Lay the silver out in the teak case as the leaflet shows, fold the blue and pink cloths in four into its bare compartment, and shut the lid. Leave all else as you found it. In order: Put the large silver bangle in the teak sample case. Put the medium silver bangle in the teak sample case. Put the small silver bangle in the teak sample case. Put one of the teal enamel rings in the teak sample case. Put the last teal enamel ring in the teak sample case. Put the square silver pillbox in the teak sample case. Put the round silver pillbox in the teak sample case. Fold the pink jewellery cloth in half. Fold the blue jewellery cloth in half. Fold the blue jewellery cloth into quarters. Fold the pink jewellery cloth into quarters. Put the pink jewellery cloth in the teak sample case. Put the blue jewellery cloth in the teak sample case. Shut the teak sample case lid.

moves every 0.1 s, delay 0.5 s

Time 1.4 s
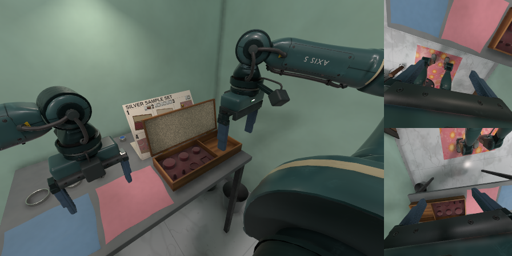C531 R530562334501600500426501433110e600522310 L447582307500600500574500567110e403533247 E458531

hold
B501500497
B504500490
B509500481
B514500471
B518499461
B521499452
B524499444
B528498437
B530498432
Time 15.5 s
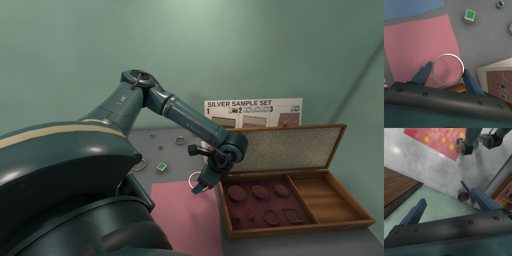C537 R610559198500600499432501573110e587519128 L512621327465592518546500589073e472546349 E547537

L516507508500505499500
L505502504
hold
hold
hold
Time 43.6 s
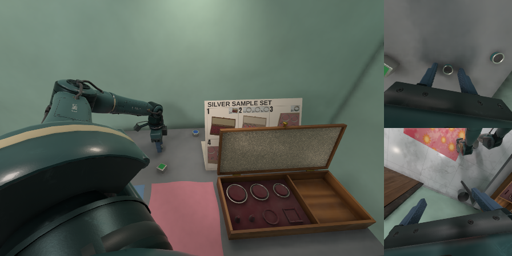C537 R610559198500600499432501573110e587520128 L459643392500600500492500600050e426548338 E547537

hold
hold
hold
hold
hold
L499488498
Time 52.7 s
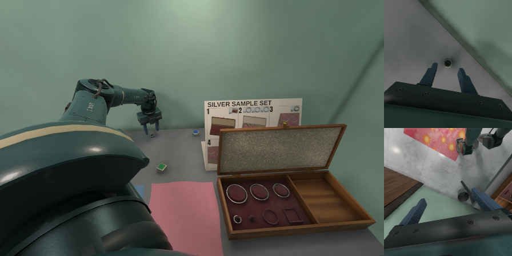C537 R610560198500600499432501573110e587520128 L445636414494600508583500556050e437551343 E547537

L500500500500500500465
hold
hold
hold
hold
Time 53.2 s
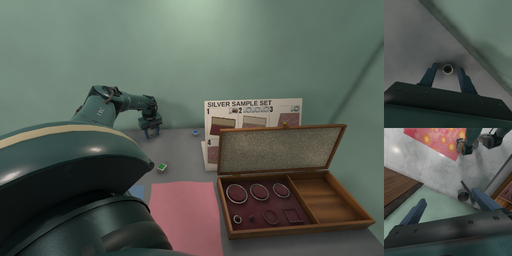C537 R610560198500600499432501573110e587520128 L445642415494600508583500556050e440554344 E547537

hold
hold
hold
L502487497
L504476493
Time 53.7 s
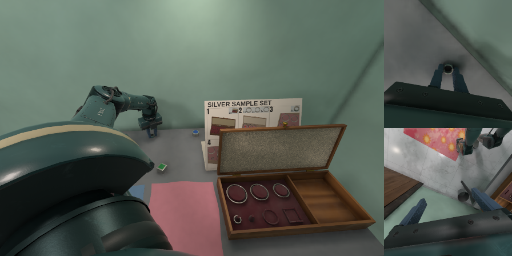C537 R610560198500600499432501573110e587520128 L445642415494600508583500556023e440554344 E547537

L511473480
L519477467
L524479459
L526481455
L529483453
L530485453
L531487453
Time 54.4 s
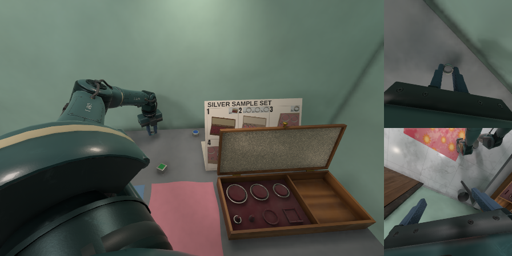C537 R610560198500600499432501573110e587520128 L448633409494599508583500556023e427547339 E547537

L532489453
L533491452
L534492453
L534493453
L535494454
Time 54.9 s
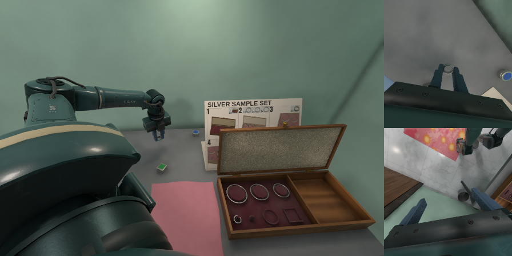C537 R610560198500600499432501573110e587520128 L463624385494599509583500556023e415545331 E547537

L536495455
Re500501500 L536496456e525497518
L537497456e532495521
L538497457e540494522
L538500456
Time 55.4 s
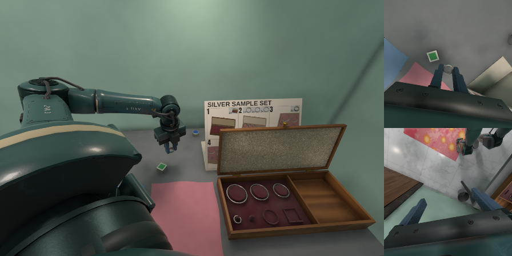C537 R610560198500600499432501573110e587520128 L482619360494599509583500556023e418545332 E547537

L540501458
L542503460
L543503462e563500512
L544505464e565501507
L546507467e565504500
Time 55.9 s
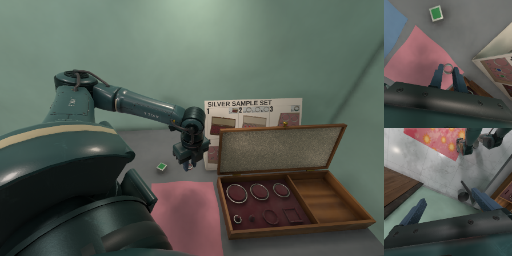C537 R610559198500600499432501573110e587520128 L502617336494599509583500556023e437543344 E547537

L548511471e562507495
L549513475
L544513483
L537512491
L522509497
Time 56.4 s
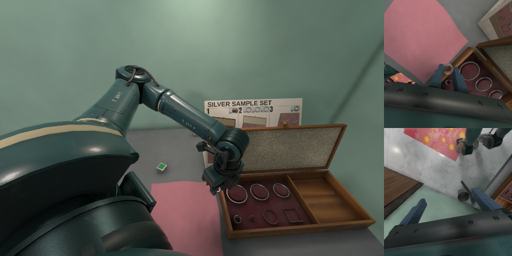C537 R610560198501600499432501573110e587520128 L525619316494599509583500556023e472544349 E547537

L508504500
hold
hold
hold
L500508500
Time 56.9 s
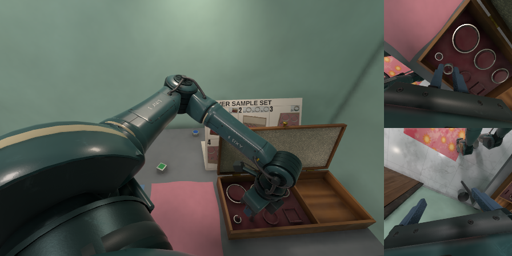C537 R610559198500600499432501573110e587520128 L548625306494599508583500556023e494548343 E547537

L500515500499500500500
L499517500
L500514501
L500512500
L500512500
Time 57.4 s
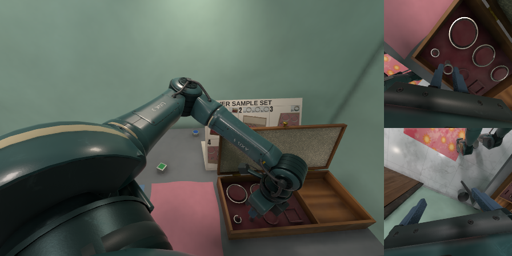C537 R610559198500600499432501573110e587520128 L549626306495600508583500556023e495549343 E547537

L500512500
L500512500500499500510
L499508500500500500509
L500502500500500500500
hold
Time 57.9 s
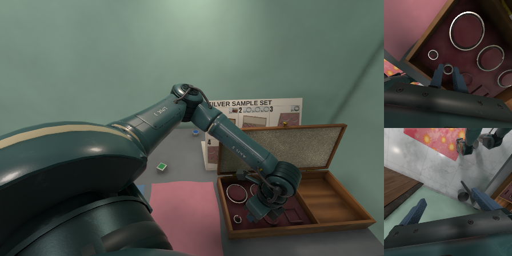C537 R610559198500600499432501573110e587520128 L549633306494600507583500556023e495553343 E547537

hold
L500500500
hold
hold
L500487500
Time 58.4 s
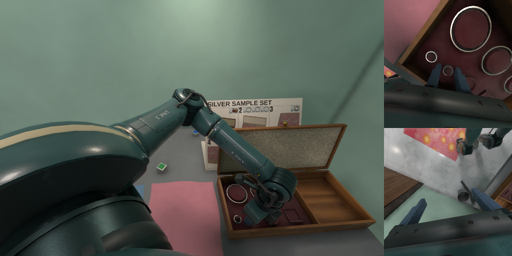C537 R610559198500600499432501573110e587520128 L549638306494600507582500557032e495555342 E547537

L498475501
L487473505
L474479510500500500532
L463484517500501500500
L455488523500502500500e449486512
L453491526499507500500e441487509
L454494527498513499500e437492503
L454496527497516499500e434495497
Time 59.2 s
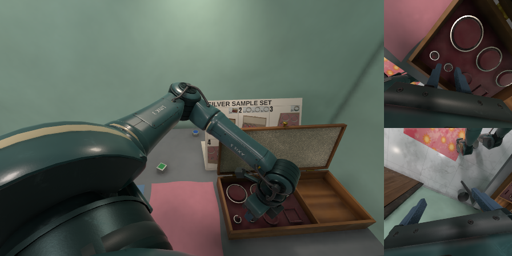C537 R610559198500600499432501573110e587520128 L545629308495600507582500557032e488550345 E547537

L454497529496518499500e431495491
L455498530496519499500
L455499530497518499500
L455500531498514500500
L456502532498509500500
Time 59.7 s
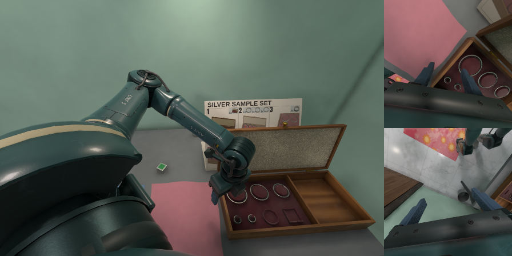C537 R610560198500600499432501573110e587520128 L521624320497600506589500545064e456544348 E547537

L456503532499505500500
L456504533
L456505534
L458507533
L465508528
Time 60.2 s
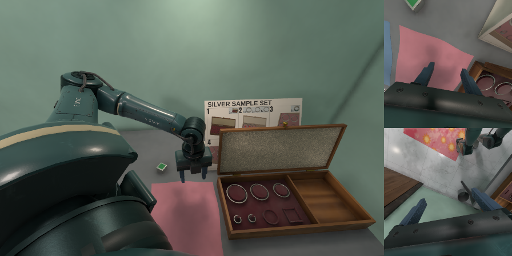C537 R610559198500600499432501573110e587520128 L496623336500600501599500517064e423545336 E547537

L473507522e491503489
L485504512
L496501504
hold
hold
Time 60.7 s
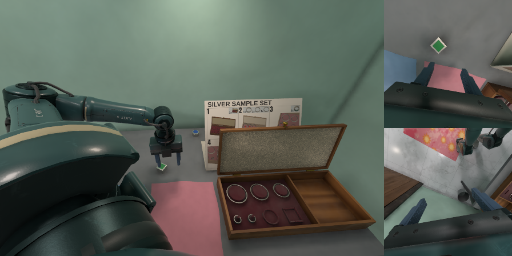C537 R610559198500600499432501573110e587520128 L473626354500600500599500514064e408545324 E547537

hold
L500503500500508500500
L500505500500516500500
L499506501500519500500
L499505501501519500500
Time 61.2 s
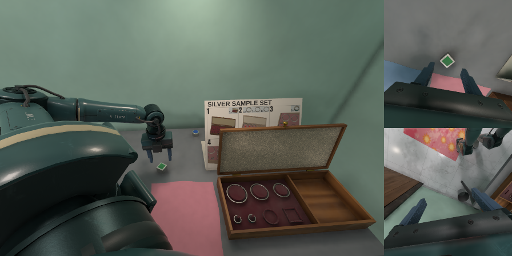C537 R610559198500600499432501573110e587520128 L468627358500600500599500514064e407546323 E547537

L499505501500519500500
L500506500500519500500
L500506501500518500500
L499507500500518500500
L499511500500513500500
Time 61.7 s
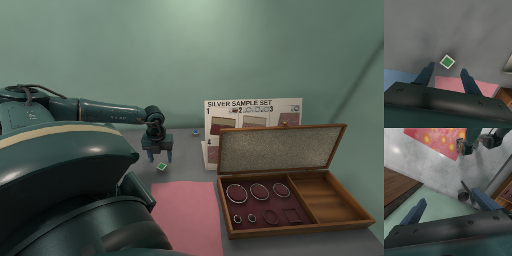C537 R610559198500600499432501573110e587520128 L467629358500600500600500491064e408546323 E547537

L500516500500508500500
L500519501500504500500
L500520500
L500514500
hold
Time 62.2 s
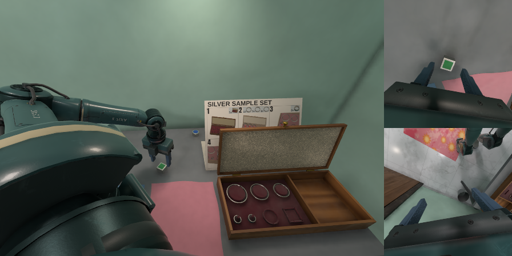C537 R610559198500600499432501573110e587520128 L467632359500600500592500461064e409545324 E547537

hold
L500499499500500500461
hold
L500500500
hold
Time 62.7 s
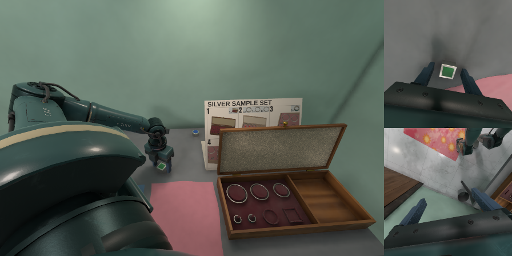C537 R610559198500600499432501573110e587520128 L467641359500600500589500454064e412546328 E547537

hold
hold
hold
hold
L502488498
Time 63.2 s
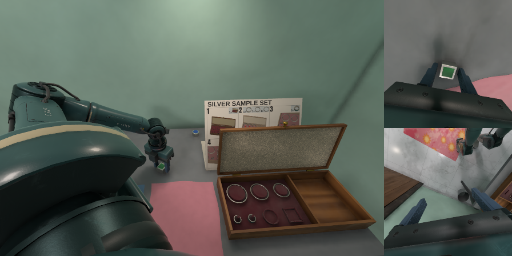C537 R610559198500600499432501573110e587520128 L467641359500600500589500454040e412546328 E547537

L506477494
L518475483500498500500
L531479472500496500500
L539482467500494500500
L543483467500493500500
L545485468499493500500
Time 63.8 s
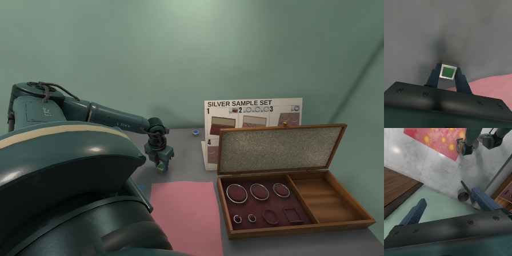C537 R610559198500600499432501573110e587520128 L468638358500600500589500454033e410545326 E547537

Re500499500 L546486470499493500500e538495527
L548487472500493500500
L549488474500492500500
L549491474499492500500
L550491476500493499500e559494517
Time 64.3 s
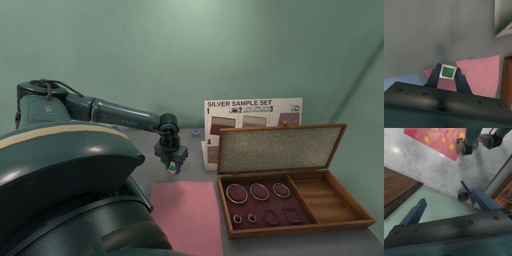C537 R610559198501600499432501573110e587520128 L486627343500600501593501462033e419546334 E547537

L551492477500493499500
L552493478500493500500
L554495479499492500500
L554497481500493499500
L554499482500493499500
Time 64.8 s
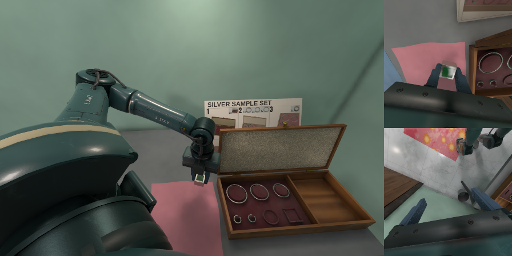C537 R610560198501600499432501573110e587520128 L513621328499600500597501476033e448542347 E547537

L554500484500493499500
L555502486500493499500e553502485
L555505487500493499500
L556508490500493499500
L554511493500493499500
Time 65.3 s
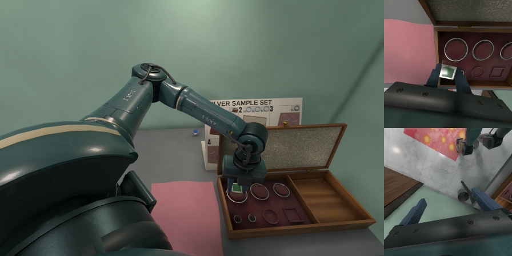C537 R610559198501600499432501573110e587520128 L542618317499600500599501489033e481542348 E547537

L546512496501494499500
L536511499501495499500
L520506501
L506502502
hold
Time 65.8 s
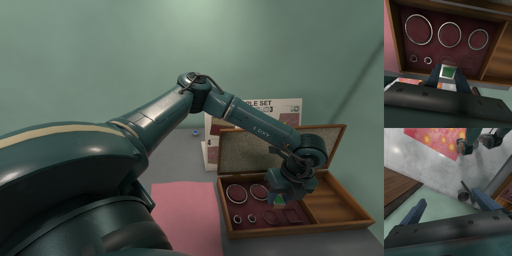C537 R610560198500600499432501573110e587520128 L571621310499600500600501503033e508547337 E547537

hold
hold
hold
hold
L500509500
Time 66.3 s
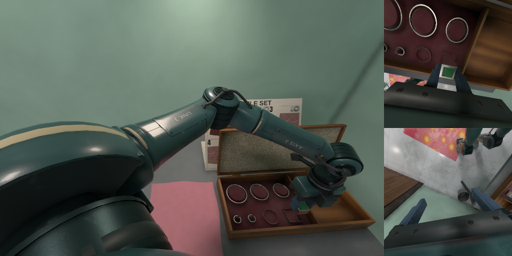C537 R610560198500600499432501573110e587520128 L584624309500600500600500508033e515550331 E547537

L500517500499500500500
L500519499
L500515500
L500512500
L500511500
L500511500
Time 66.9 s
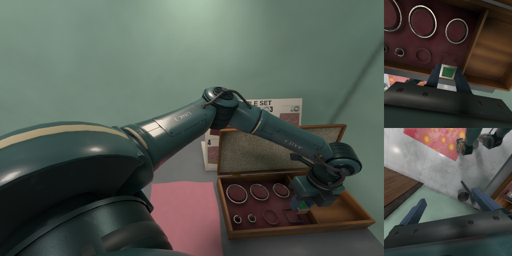C537 R610560198500600499432501573110e587520128 L584627309500600500600500508033e516552330 E547537

L500510500500500500510
L500506500500500500509
hold
hold
hold
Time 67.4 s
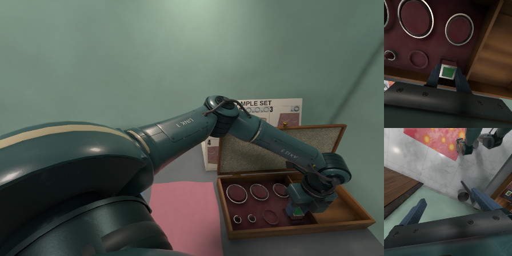C537 R610560198500600499432501573110e587520128 L584634309500600500600500508033e516556329 E547537

hold
L500487500
L497475499
L486475494499495500500
L471483489498490500500
L458489487498485500500
L449492488498483500500
